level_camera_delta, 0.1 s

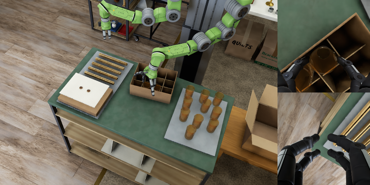R -194 1335 1544, 0 100 0, 20 0 -98, 15, tips 19 -15 146, 18 15 147, -18 15 146, -18 -15 147. L 90 1380 1117, -28 94 -20, -57 0 82, 126, tips 18 98 131, 18 -104 128, -18 -37 148, -18 37 149. Base. Camera 1482, 3 79 61, 100 -3 0

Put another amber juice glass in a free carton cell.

R500500500500500500499t500500500i500500500m500501500r500500500 L500500500t500500500i500500500m500498499r500500499 B500500500
